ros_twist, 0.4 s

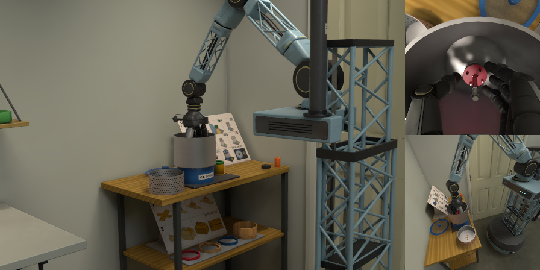R 700 -18 148, 0 2 -100, 38 -92 -2, 63, tips 0 -37 175, 30 33 178, 0 49 177, -30 34 177. Camera -914 1640 569, 68 -72 -15, -73 -68 -2

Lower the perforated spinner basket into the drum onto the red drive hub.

twist: {linear: {x: -0.001, y: 0.000, z: 0.171}, angular: {x: 0.00, y: 0.00, z: 0.00}}
gripper: {position: 0.062}
thumb: {thumb_x: 0.000, thumb_y: 0.000, thumb_z: 0.000}
index: {index_x: 0.000, index_y: 0.000, index_z: 0.000}
middle: {middle_x: 0.000, middle_y: 0.000, middle_z: 0.000}
ring: {ring_x: 0.000, ring_y: 0.003, ring_z: 0.000}
